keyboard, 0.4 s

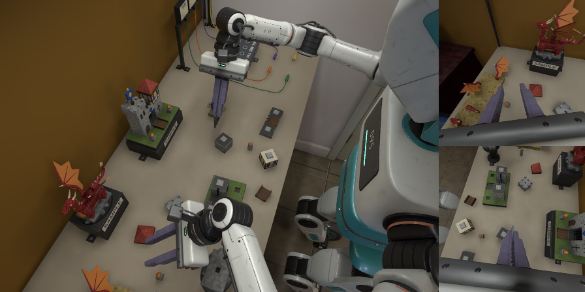R -7 707 576, -14 91 -40, -94 0 33, 3. L -159 720 167, -70 71 -8, -11 0 99, 40. Base. Camera 1715, 0 84 54, 100 0 0

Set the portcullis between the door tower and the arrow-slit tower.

R> a2 f9 s91 q1 x3
